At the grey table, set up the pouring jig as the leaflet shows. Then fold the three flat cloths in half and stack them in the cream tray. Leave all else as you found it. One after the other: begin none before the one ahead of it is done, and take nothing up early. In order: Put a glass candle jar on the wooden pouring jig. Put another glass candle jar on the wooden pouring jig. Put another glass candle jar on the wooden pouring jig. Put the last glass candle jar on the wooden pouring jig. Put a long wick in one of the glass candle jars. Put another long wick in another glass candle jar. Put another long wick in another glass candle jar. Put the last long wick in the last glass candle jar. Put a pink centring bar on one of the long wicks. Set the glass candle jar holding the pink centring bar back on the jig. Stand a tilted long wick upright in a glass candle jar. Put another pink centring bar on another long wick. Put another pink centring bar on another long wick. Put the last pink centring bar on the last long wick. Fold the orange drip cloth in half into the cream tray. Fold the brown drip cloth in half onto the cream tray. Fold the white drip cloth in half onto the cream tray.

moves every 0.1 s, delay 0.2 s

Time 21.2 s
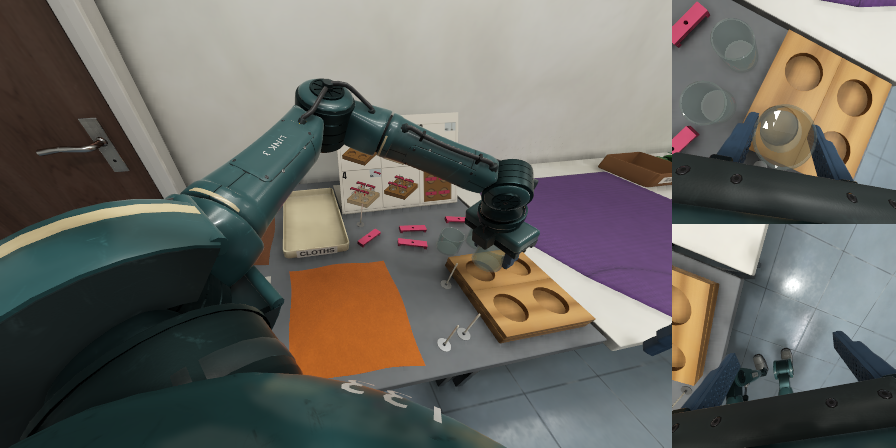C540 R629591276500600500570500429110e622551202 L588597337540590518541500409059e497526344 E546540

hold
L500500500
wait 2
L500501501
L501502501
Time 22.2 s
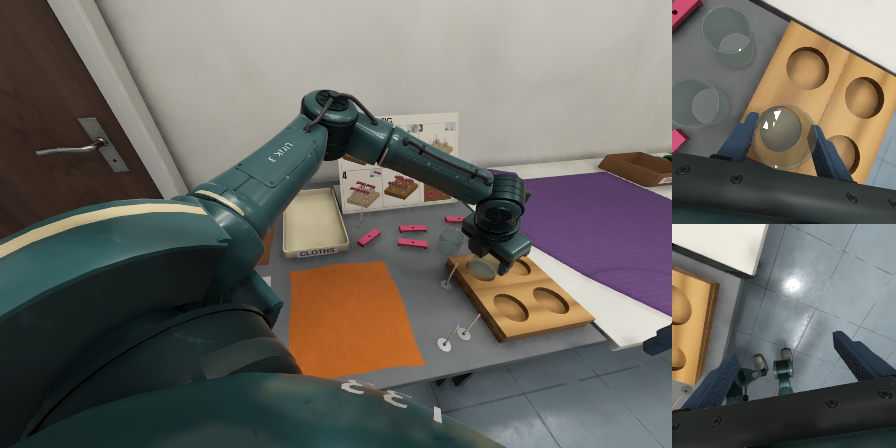C540 R629591276500600500570500429110e622551202 L589601338540590518541500409059e498529344 E546540

L500502500
hold
hold
hold
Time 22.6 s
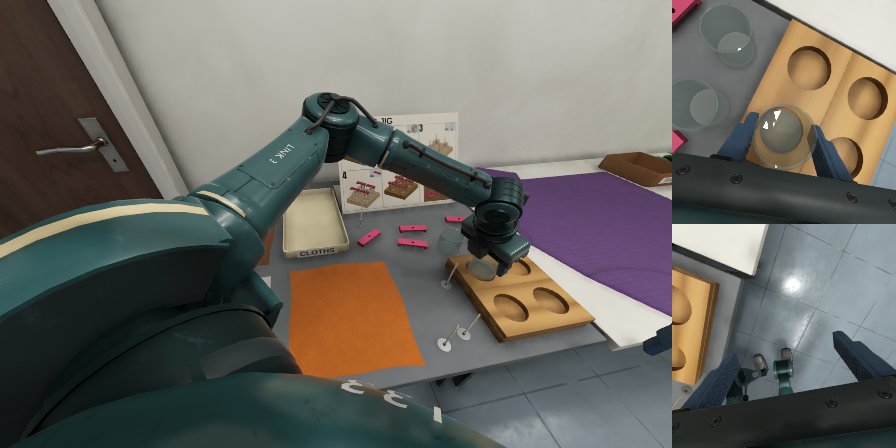C540 R629591276500600500570500429110e622551202 L589602338540590518541500409059e498529344 E546540

L500500500
L500501500
L500503500
L500503500
L500503500
L500503500
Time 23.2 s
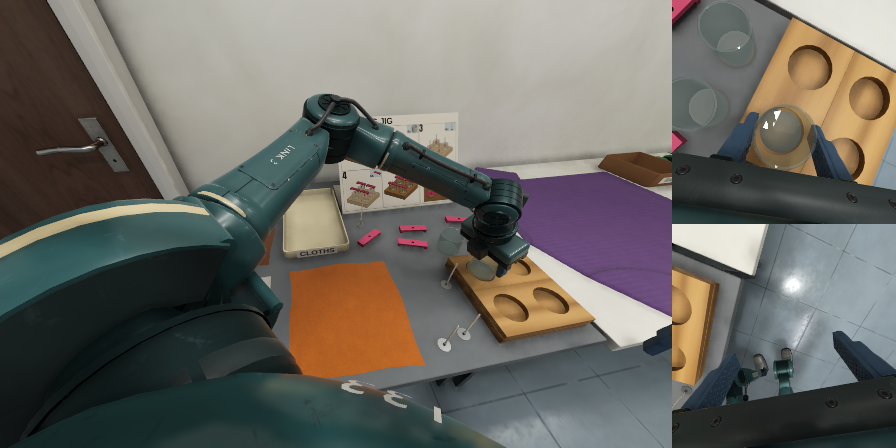C540 R629591276500600500570500429110e622551202 L589603338540590518541500409059e498530344 E546540

L500503500
L500503500
L500503500
L500503500
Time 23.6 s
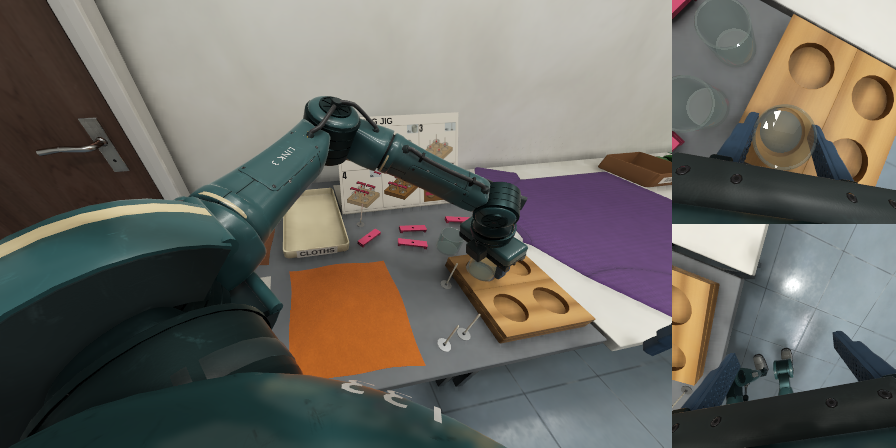C540 R629591276500600500570500429110e622551202 L589604338540590518541500409059e498531344 E546540

L500503500
L500502500
L500503500
L500504500
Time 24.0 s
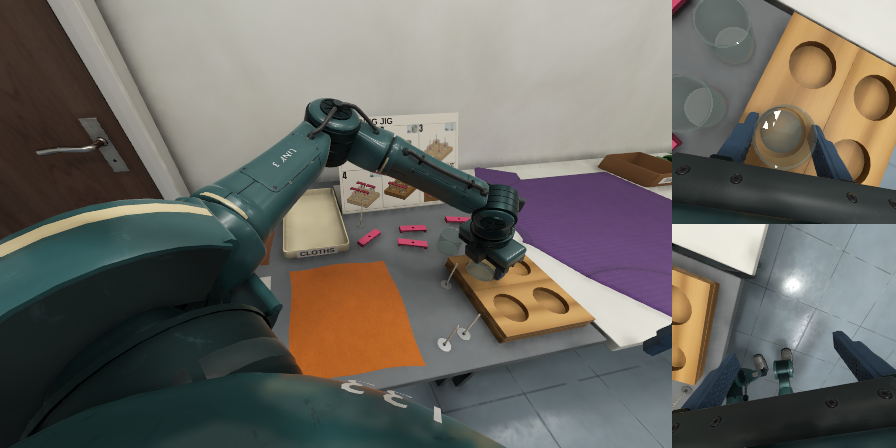C540 R629591276500600500570500429110e622551202 L589605338540590518541500409059e499531344 E546540

L500500500
hold
hold
hold
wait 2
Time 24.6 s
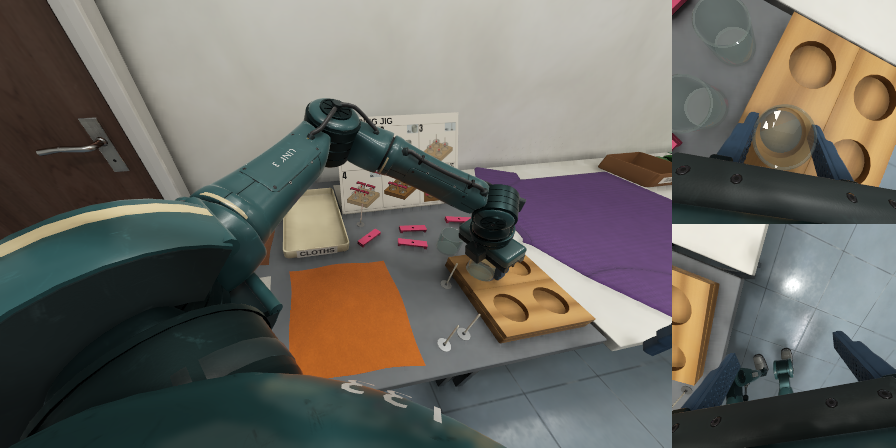C540 R629591276500600500570500429110e622551202 L589605338540590518541500409059e498531344 E546540

L500500500500500500517
hold
hold
hold
hold
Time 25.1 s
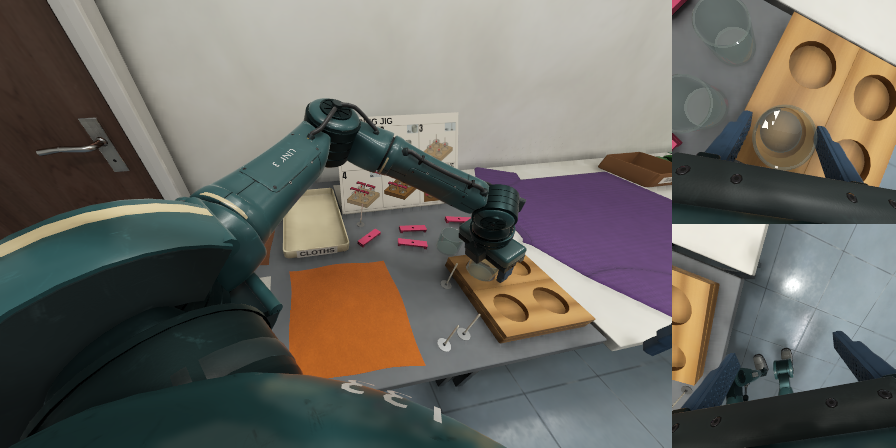C540 R629591276500600500570500429110e622551202 L589605338540590518541500409076e498531344 E546540

hold
L499492500
L498482500
L497471500
L495463500
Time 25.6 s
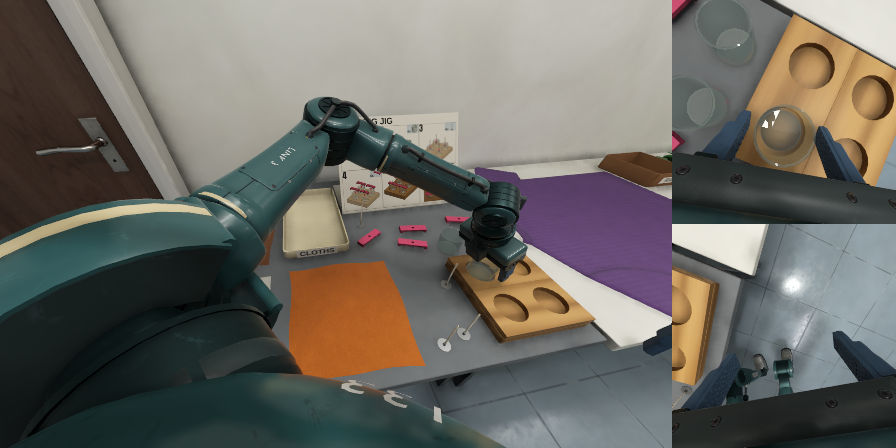C540 R629591276500600500570500429110e622551202 L589602338540590518541500409076e497530344 E546540

L487460504e483478502
L479462509501498501500
L468473516501494501500
L460485522500490500500
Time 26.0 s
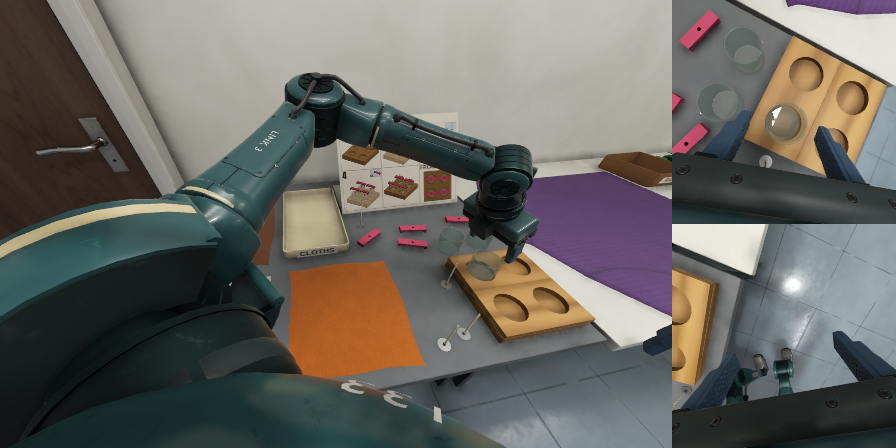C540 R629591276500600500570500429110e622551202 L583585340539590519542501409076e490521345 E546540

L456493525500488500500
L455495525500489500500e458497506
L455496524500491500500e456500504
L455498523500492501500e456503502
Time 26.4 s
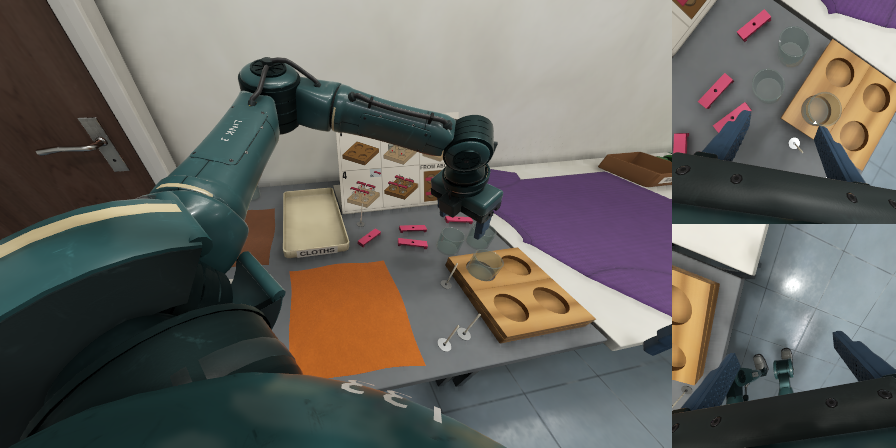C540 R629591276500600500570500429110e622551202 L565580350536590525556501417076e472519349 E546540

L458500520499491501500e461505500
L461499518500488500500e466504498
L459500518500487500500
L455501519500488501500
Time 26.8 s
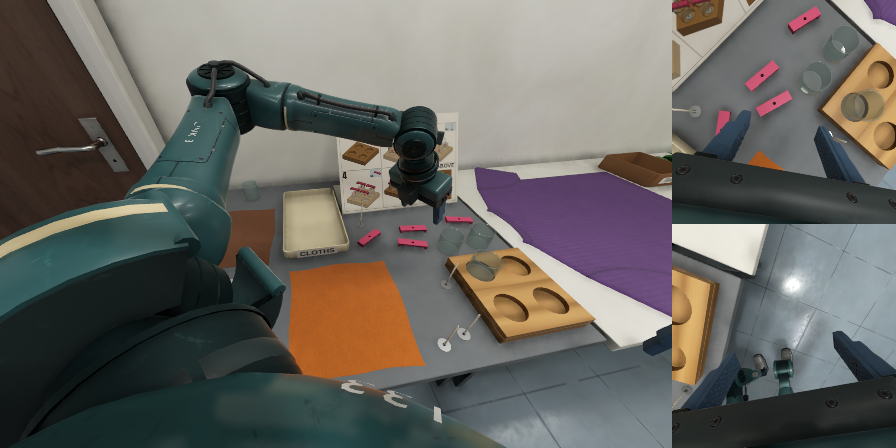C540 R629591276500600500570500429110e622551202 L546580358532590530567500426076e454521349 E546540

L452502520500489501500
L452501520500489500500
L452501520500488500500
L453501520500488501500
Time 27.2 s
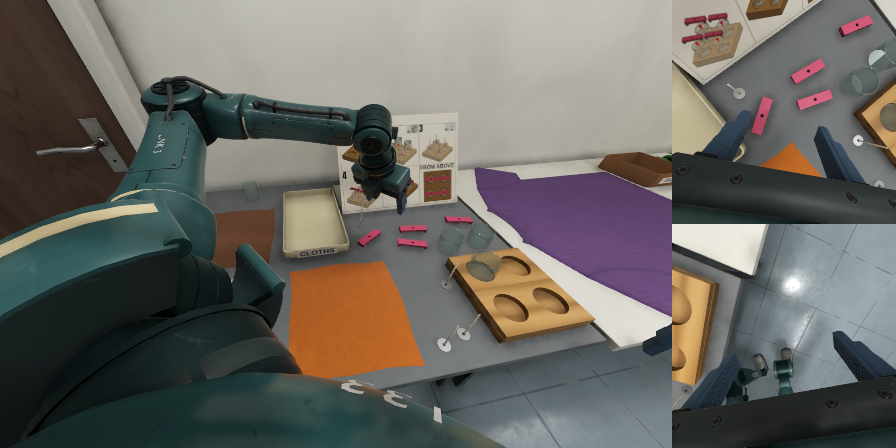C540 R629591276500600500570500429110e622551202 L525580367527590535579500439076e436527345 E546540

L453500520500489501500
L452500519500489500503
L452501519500488500500
L453501520500488501500
